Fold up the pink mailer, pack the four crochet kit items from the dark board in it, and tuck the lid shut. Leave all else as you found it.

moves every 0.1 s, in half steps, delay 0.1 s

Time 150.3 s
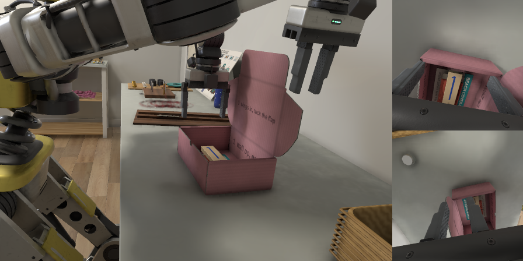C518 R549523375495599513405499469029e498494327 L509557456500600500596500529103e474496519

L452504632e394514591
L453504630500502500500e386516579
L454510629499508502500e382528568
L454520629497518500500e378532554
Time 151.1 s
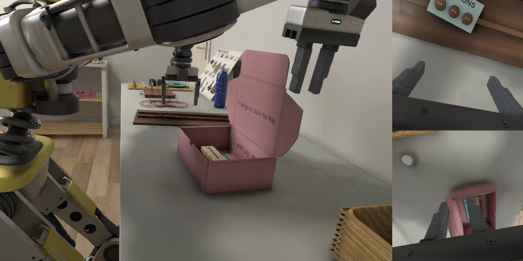C518 R549523375495599513405499469029e499494327 L489563511500600495599500513103e426507548

L462528607496526499500
L470522582497520500500
L484512547
L494504516500504500500
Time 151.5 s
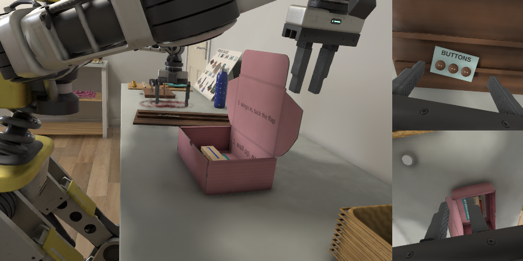C518 R549523375495599513405499469029e499494327 L481569533500600491600500495103e410512549

L502500501
hold
hold
hold
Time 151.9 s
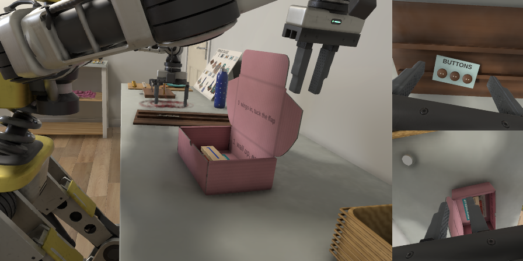C518 R549523375495599513405499469029e499494327 L480569535500600491600500493103e409512549

L500520497
L501540496
L501546496
L500542497
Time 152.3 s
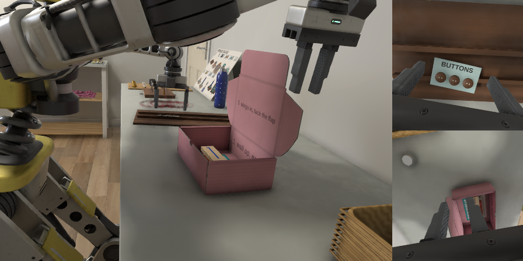C518 R549523375495599513405499469029e498494327 L481575535500600491600500493103e409513549

L500536497
L500528497
L500516497
hold
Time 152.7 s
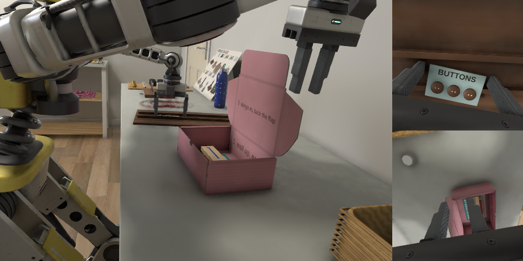C518 R549523375495599513405499469029e498494327 L480581534500600491600500493103e410513549

hold
hold
L500504500500500500483
hold
hold
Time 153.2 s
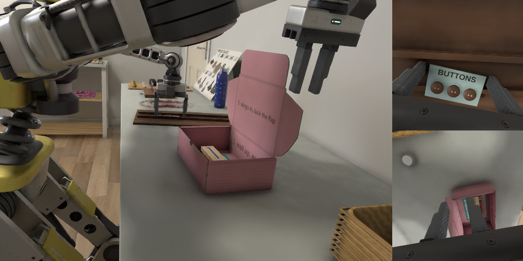C518 R549523375495599513405499469029e499494327 L481581534499600492600500493089e411513549

hold
L499498502
L499492502500500500497
L500472503
L500450503
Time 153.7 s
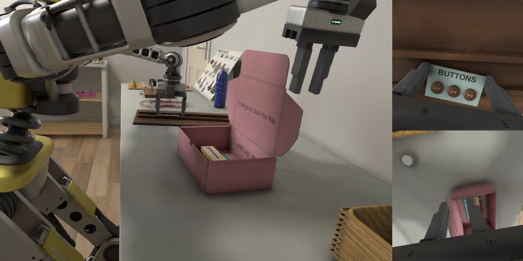C518 R549523375495599513405499469029e499494327 L480580535499600492600500493089e410513549

L500452503
L499476502
hold
L500500500
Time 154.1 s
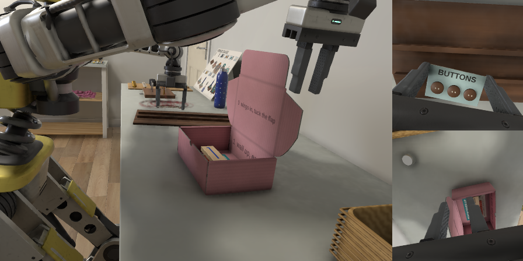C518 R549523375495599513405499469029e498494327 L480573535499600492600500493089e409513549

hold
L505484488
L513458466
L524444437504492501500
L535446412512480505500e572472498
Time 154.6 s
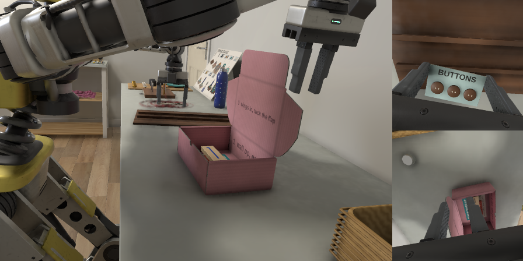C518 R549523375495599513405499469029e499494327 L482567530500600492600500493089e411512549

L539458397519470508500e602460494
L540468390524464509500
L539478386522464508500
L540482384520466507500
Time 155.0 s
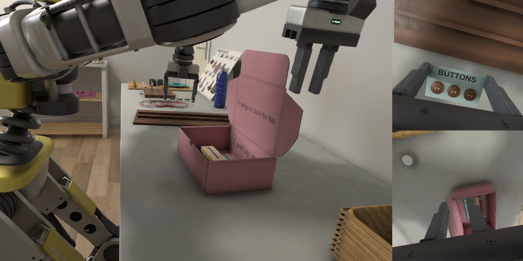C518 R549523375495599513405499469029e499494327 L490558508494600506599505516089e431505547

L542488381515476504500e631464435
L544494380507488501500e614468426
L544498380
L544498380
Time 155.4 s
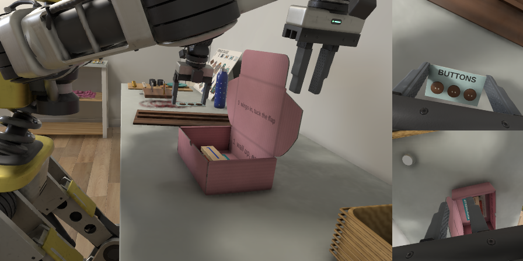C518 R549523375495599513405499469029e499494327 L499556483490598515595505530089e459497534

L543500377
L543500377
L545500378
L545500378e557498389
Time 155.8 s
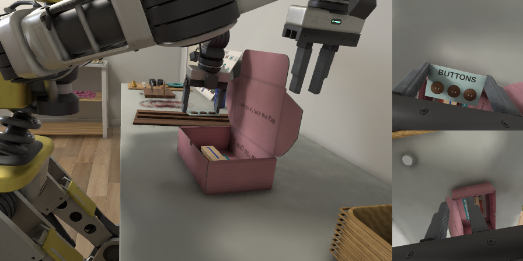C518 R549523375495599513405499469029e499494327 L509556457490598515595505531089e477496514

L541506383e547502385
L540516390e536512389
L531536416
L519564453
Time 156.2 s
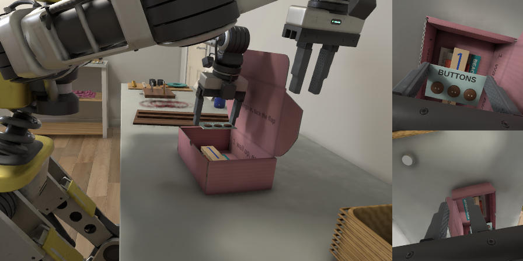C518 R549523375495599513405499469029e498494327 L517558432490598514595506531089e488497490

L509576484
L504570498
L502552501
L502538501
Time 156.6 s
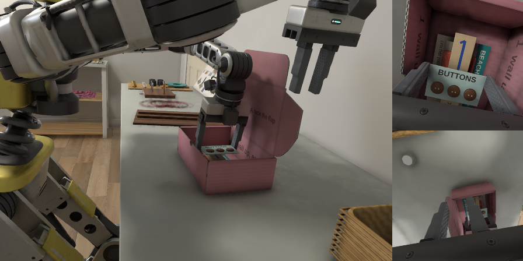C518 R549523375495599513405499469029e499494327 L519573428490598514595505530089e490505483

L500522500500500500512
L500510500
hold
hold
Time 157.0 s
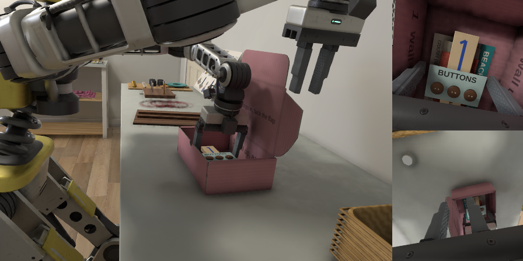C518 R549523375495599513405499469029e499494327 L519577428490598514595505530101e491508482

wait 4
L499500502
hold
hold
hold
R509504533 L498464499491500495500
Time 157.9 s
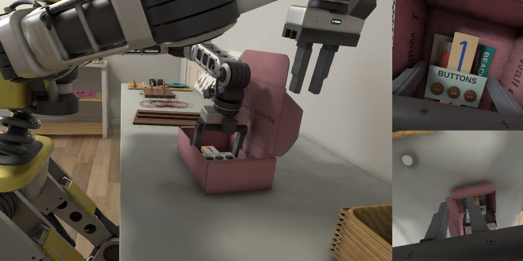C518 R549523375495599513405499469029e499494327 L519577428490598514595505530101e491508483

R516506565 L496428502482502487500
R520508582500502500500 L492402519479502485500
R519508574500502500500 L486396535481502489460
R512504544 L481402557485500493460
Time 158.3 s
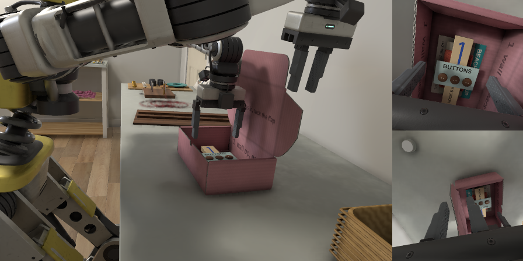C518 R552524389495599513405499470029e503494335 L518561431499600502596500529101e488501492

R504500517 L477412574490500497460
L474416583493500499467
L476416584493500499500e443468577
L482416587493500499500
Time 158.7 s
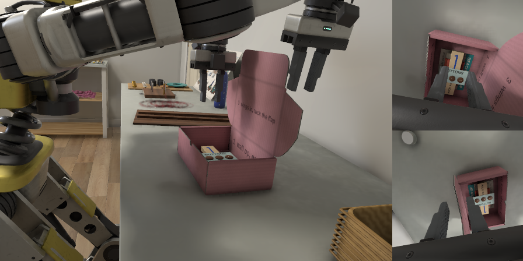C518 R553524392495599513405499470029e505493340 L513542447502600494596500529030e478493511

L493420583493500499500
L534440571493500499500
L577462557
L593480542497500500500
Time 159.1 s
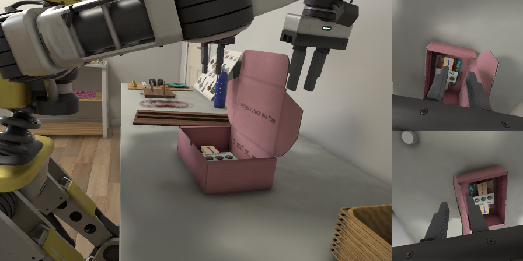C518 R553524392495599513405499470029e505493340 L516527463504599488596500529030e468489523

L581488529497500500500
L548496517
hold
L503502500
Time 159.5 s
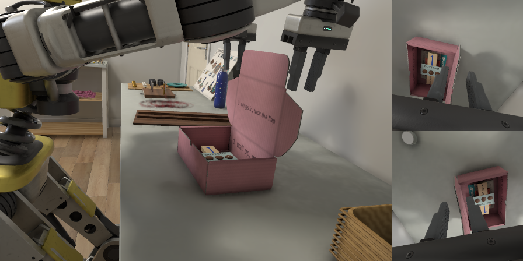C518 R553524392495599513405499470029e505493340 L530524469503599487596501529030e472489518

hold
R500502500 L501502498
R506510502499500504500 L504510501499500502500
R512522505498500506500 L507522504498500506500
R509538505 L506538502
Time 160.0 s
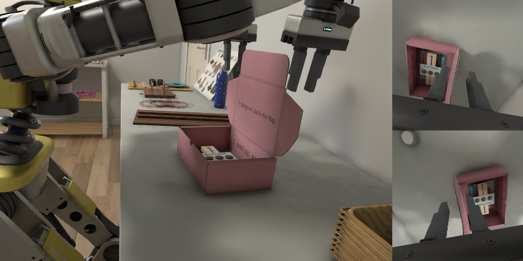C518 R553525392494599513405498470029e505494341 L530525469503599487596501529030e473490518

R502548501 L501546498
R498540499 L498540499
R498528499500498500470 L500528500500498500469
R500514500 L499516502
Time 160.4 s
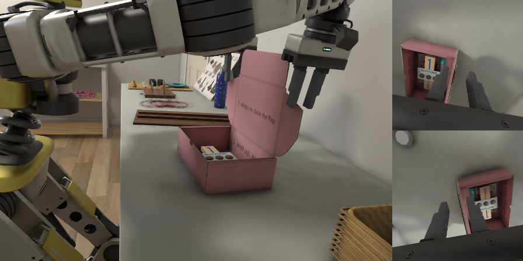C518 R554534393492599512405496470029e506497340 L531534469501599486596503529030e474494519

hold
R500502500
hold
hold
R498502499500504500500 L500500500500498500500
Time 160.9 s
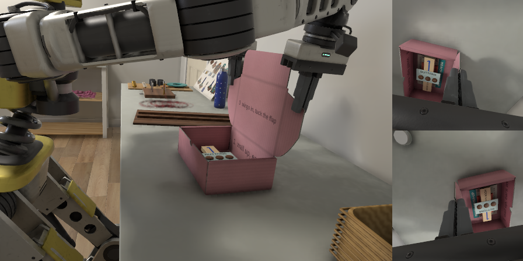C518 R554535393492599512405496469002e506498340 L530536469501599486595504530002e473495519

R494502498500516500500 L496500499500486500500e493490505
R487502497500534500500 L488500495501466498500
R476502498497560500500 L479500488503440500500
R467502501497582500500e480490462 L473498480503418500500
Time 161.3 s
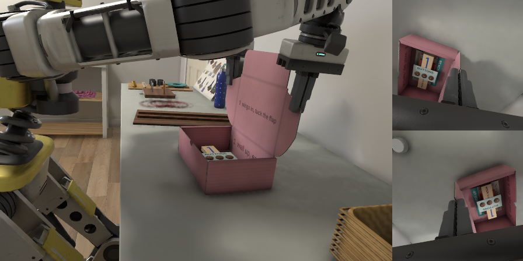C518 R552535392495599513401497486002e505498338 L529535468503599487589503546002e472493520

R461502509497596500500 L473498470502404501500
R460502516497604500500 L477498465503398503500
R464502524497606500500 L484500460503396503500
R467502530497604500500 L489500457503396503500e515464460
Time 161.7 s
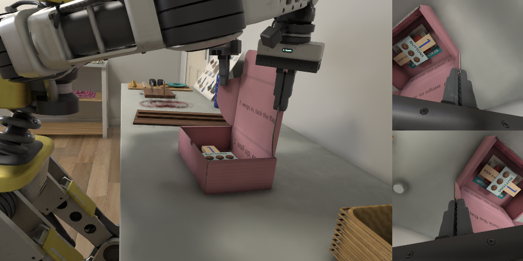C518 R544535394504599511416498554002e501496331 L523535462510599494538502593002e471489520

R475502536497602500500 L498500456503398503500e518464450
R481502539498598499500 L506500458503402500500
R489502538498588499500 L511500465503412500500
R494502532500574500500e509478536 L513500472502426501500
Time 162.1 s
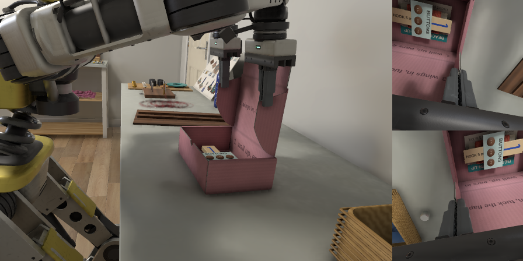C518 R539535401511599503474500597002e502492335 L523535454510599504466499594002e474482511

R498502524500552500500 L511500481500448500500
R500502516500532500500 L507500488500468500500
R501502508500516500500 L504500493500484500500
hold
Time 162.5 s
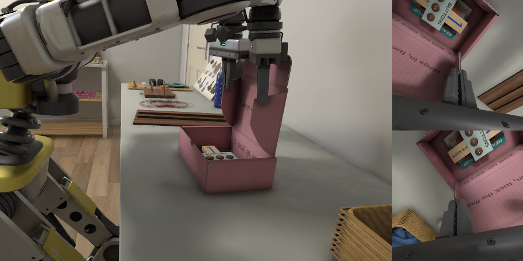C518 R539535405511599498508501600002e503488340 L525535450507599508436498577002e477480503

hold
R499502492503474500520 L495500509498526499520
R500502482503448500500 L489500519498554499500
R502502473503430500500 L487500528498572499500
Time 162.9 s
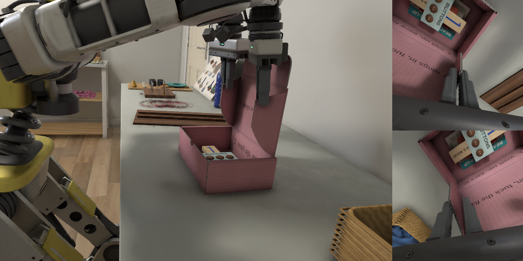C518 R539535404511599500497500600022e503489340 L524535451509599507445499584020e477480504

R507500470503422500500 L490500531498578499500
R510498472503428500500 L494500529498572499500
R514490478502442501500 L498490524498560499500
R517462480500468503500 L503450515499534502500
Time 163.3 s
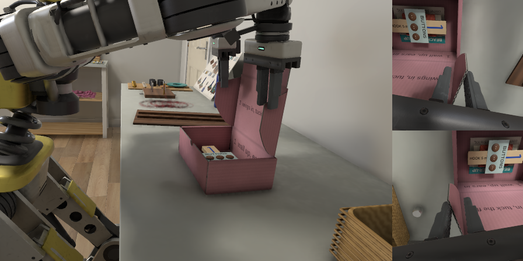C518 R540535398509599508447498585022e501493332 L522535457512599500495501600022e473484514

R521440478502498504478 L508408506497510503478e489464488
R535456464507532511500 L519384503486490504500
R551490449510558522500 L530382499474476507500
R558520444512564526500 L548402477473468501500
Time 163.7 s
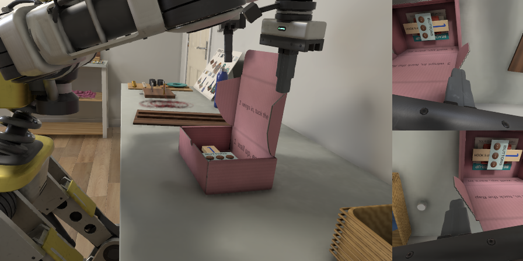C518 R547526392504599511454492588000e501491332 L525515459510599492500508600000e471479513

R551536452510556522500 L558428447478464492500
R530552470505534512500 L558468426487462481500
R511558493502514504500 L552504426495468478500
R502538504e500510494 L532526453500480484500
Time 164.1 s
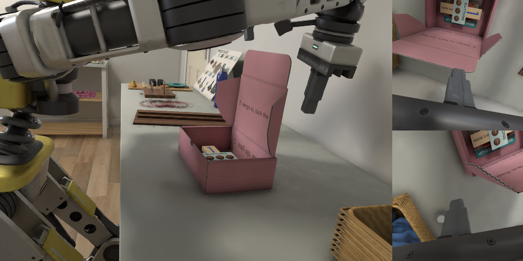C518 R555535383495598517487482598000e502496332 L537503447521596482476523594000e474474504

R500514503 L512530479
L503518497
hold
L500502500
